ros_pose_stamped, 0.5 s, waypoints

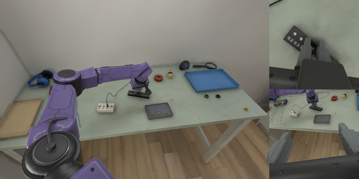R 388 -69 371, 28 86 -43, 94 -33 -5, 94. L 561 481 30, 15 31 -94, 89 -46 -1, 15. Camera 109 58 619, 52 51 -69, 70 -71 0
right_pose: {position: {x: 0.3882, y: -0.0693, z: 0.3709}, orientation: {x: -0.697, y: -0.477, z: -0.425, w: 0.326}}
right_gripper: {position: 0.0940}
left_pose: {position: {x: 0.5611, y: 0.4808, z: 0.0301}, orientation: {x: -0.843, y: -0.510, z: -0.147, w: 0.092}}
left_gripper: {position: 0.0150}

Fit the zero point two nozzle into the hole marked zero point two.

right_pose: {position: {x: 0.3882, y: -0.0693, z: 0.3710}, orientation: {x: -0.697, y: -0.477, z: -0.425, w: 0.326}}
left_pose: {position: {x: 0.5612, y: 0.4810, z: 0.0300}, orientation: {x: -0.842, y: -0.511, z: -0.147, w: 0.089}}
left_gripper: {position: 0.0037}
